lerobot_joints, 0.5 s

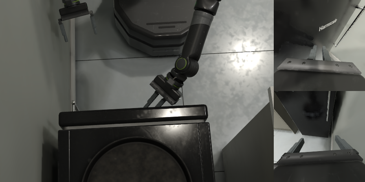R joints -28 29 101 -109 18 -49, 373 -376 596, 84 19 -51, 22 -97 1, 110. L joints 49 -14 27 50 -28 116, 715 -120 667, 57 -65 -50, -74 -67 3, 20. Torso joints 584. Camera 1128 -165 2214, -30 0 -95, 5 100 -2
{"right_j1.pos": -28.5, "right_j2.pos": 29.0, "right_j3.pos": 101.0, "right_j4.pos": -109.0, "right_j5.pos": 18.4, "right_j6.pos": -48.9, "right_grip.pos": 100, "left_j1.pos": 49.3, "left_j2.pos": -13.5, "left_j3.pos": 27.2, "left_j4.pos": 50.2, "left_j5.pos": -28.5, "left_j6.pos": 116.5, "left_grip.pos": 18, "t1.pos": 584.2}

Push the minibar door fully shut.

{"right_j1.pos": -28.6, "right_j2.pos": 29.0, "right_j3.pos": 101.1, "right_j4.pos": -108.9, "right_j5.pos": 18.3, "right_j6.pos": -49.0, "right_grip.pos": 100, "left_j1.pos": 33.2, "left_j2.pos": -11.2, "left_j3.pos": 57.8, "left_j4.pos": 46.7, "left_j5.pos": -57.4, "left_j6.pos": 123.8, "left_grip.pos": 52, "t1.pos": 584.3}
